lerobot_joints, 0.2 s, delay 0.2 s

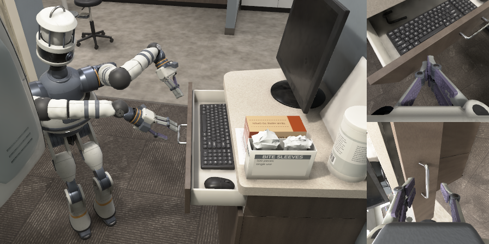R joints 127 -11 74 62 -68 -29 103, 493 272 79, 32 73 -60, -36 -49 -79, 60. L joints 129 -15 -106 136 -82 100 -103, 305 451 102, 60 19 -78, 30 -95 0, 0. Torso joints 404. Camera 1421 -287 949, -66 45 -60, 56 83 0
{"right_j1.pos": 127.1, "right_j2.pos": -11.2, "right_j3.pos": 73.6, "right_j4.pos": 62.4, "right_j5.pos": -67.8, "right_j6.pos": -29.0, "right_j7.pos": 103.0, "right_grip.pos": 50, "left_j1.pos": 129.1, "left_j2.pos": -15.2, "left_j3.pos": -106.5, "left_j4.pos": 136.3, "left_j5.pos": -82.2, "left_j6.pos": 99.8, "left_j7.pos": -103.1, "left_grip.pos": 0, "t1.pos": 403.7}

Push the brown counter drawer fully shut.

{"right_j1.pos": 135.4, "right_j2.pos": 6.5, "right_j3.pos": 72.0, "right_j4.pos": 85.3, "right_j5.pos": -69.5, "right_j6.pos": -27.0, "right_j7.pos": 108.5, "right_grip.pos": 50, "left_j1.pos": 124.6, "left_j2.pos": -12.6, "left_j3.pos": -98.9, "left_j4.pos": 137.0, "left_j5.pos": -73.0, "left_j6.pos": 97.7, "left_j7.pos": -105.7, "left_grip.pos": 0, "t1.pos": 403.5}
